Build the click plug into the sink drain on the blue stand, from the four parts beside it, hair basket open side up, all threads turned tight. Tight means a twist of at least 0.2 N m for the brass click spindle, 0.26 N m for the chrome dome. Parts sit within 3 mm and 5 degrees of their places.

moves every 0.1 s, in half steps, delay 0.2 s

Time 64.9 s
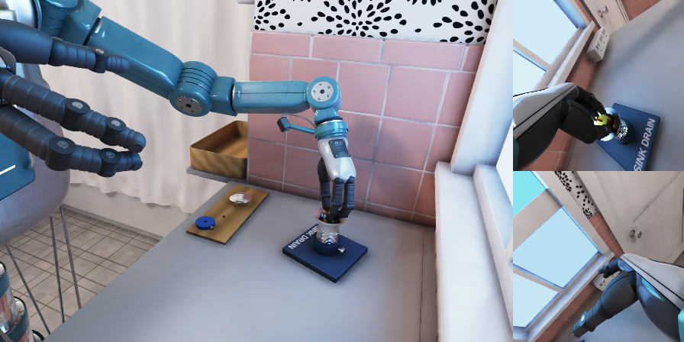C526 R474519322584533543531534411096t515488623i521606624m504606625e403563308 L542591399500600500471500596018t516469624i524437625m506437625e470544443

L501500501500490500500t500499500i500501500m500501500
L501500501501454501500t500501500i500499500m500499500
L500500500501416501500t500501500i500498500m500498500e455548534
L500500500500394500500t500502500i500498500m500498500e448560518
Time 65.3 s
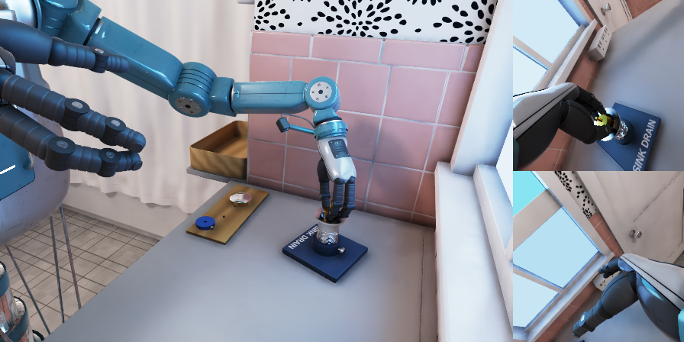C526 R474519322584533543531534411096t515488623i521606624m504606625e403563308 L542591399500600500465500594019t516471624i524437625m506436625e470545443

L500500500499386499500i500498500m500498500
L501500499499384499500
L501500499500386500500
L501500499500386500500t500501500m500499500
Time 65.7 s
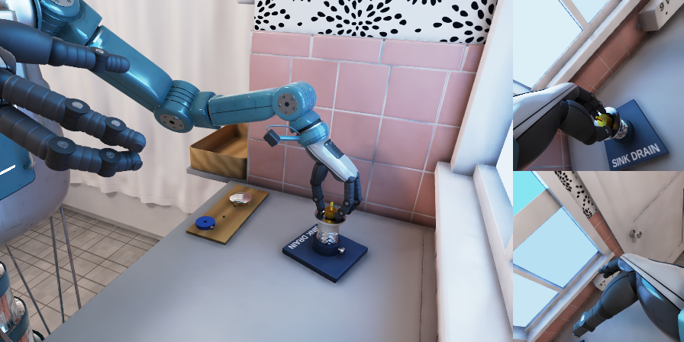C526 R474519322584533543531534411096t515488623i521606624m504606625e403563308 L542591399500600500410500544024t516472624i524434625m506434625e461555447

L501500499501384499500
L499500499503384500500
L499500499501386501500
L500500497501390501500
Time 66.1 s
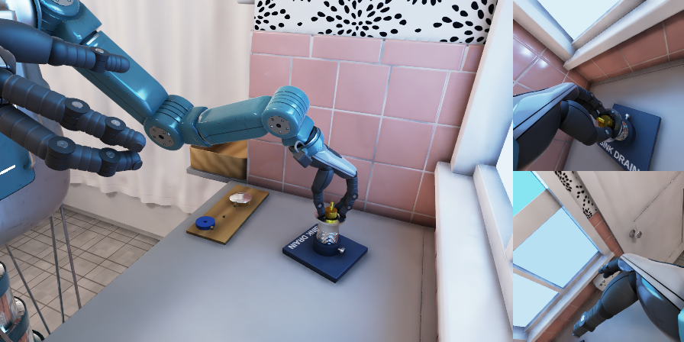C526 R474519322584533543531534411096t515488623i521606624m504606625e403563308 L542591399500600499407500463026t515474624i524433625m506433625e459560433

L500500497501394501500e544424408
L499498499501426501500t501498500
L499498499503468500500t501499500
Lt500499500
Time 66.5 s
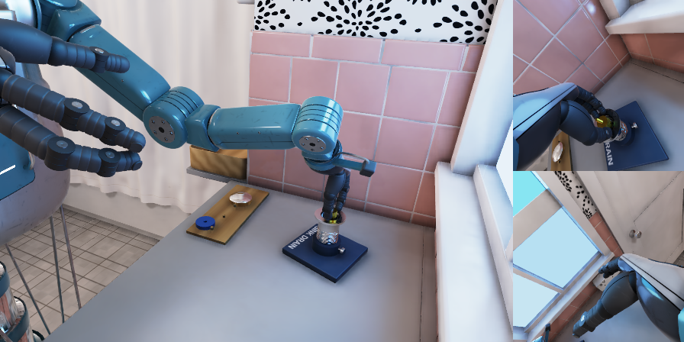C526 R474519322584533542531534411096t515488623i521606624m504606625e403563308 L542591399500600499459499409026t515474624i524433625m506433625e466551412

hold
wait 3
L499502501
hold
hold
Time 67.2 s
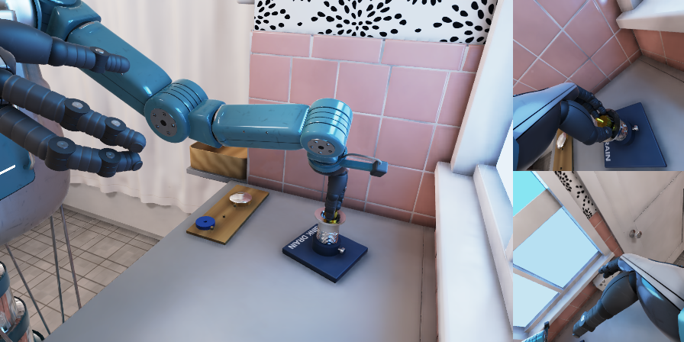C526 R474519322584533543531534411096t515488623i521606624m504606625e403563308 L542591399500600500466500406026t516474624i524433625m506433625e468546408

hold
L501500499t499500500i499504500m500503500
L500500497i499505500m500504500
Lm500505500
L500500500500502500500i500504500m500505500
